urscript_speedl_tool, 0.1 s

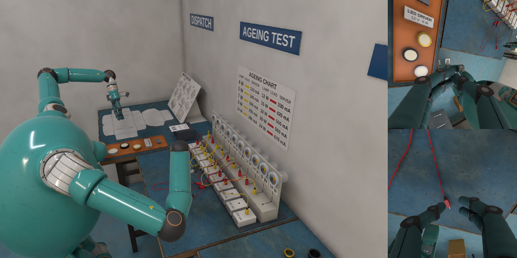R -76 751 852, -3 100 -2, 64 0 -77, 24, tips 0 -21 146, 12 20 147, -12 20 147. L -426 594 1351, 24 86 -45, 41 -51 -75, 0, tips 0 5 144, 12 -3 146, -12 -3 146. Base. Camera 824, -2 45 89, 100 3 0

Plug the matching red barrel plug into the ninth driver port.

speedl(in_tool([-0.014, -0.012, 0.028, -0.01, 0.00, -0.35]), a=5) # right
rq_move(206) # right
set_thumb([0.000, 0.000, 0.000]) # right
set_index([0.000, 0.000, 0.000]) # right
set_middle([0.000, 0.000, 0.000]) # right
speedl(in_tool([0.000, 0.000, 0.000, 0.00, 0.00, 0.00]), a=5) # left
rq_move(254) # left
set_thumb([0.000, 0.000, 0.000]) # left
set_index([0.000, 0.000, 0.000]) # left
set_middle([0.000, 0.000, 0.000]) # left
set_base([0.000, 0.000, 0.00])
